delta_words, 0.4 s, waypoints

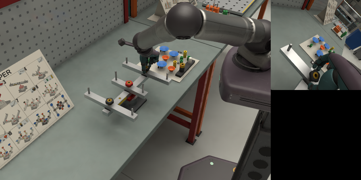R 49 788 1077, -1 100 -2, 35 2 94, 41, tips 15 19 124, 24 75 125, 7 75 125, -10 40 66, -22 39 59. Base. Camera 909, 0 65 76, 100 0 0

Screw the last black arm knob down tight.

R right 1 tipaway 1 ccw 62t500500500i500501500m500500500r500500499l500500500 B500500500
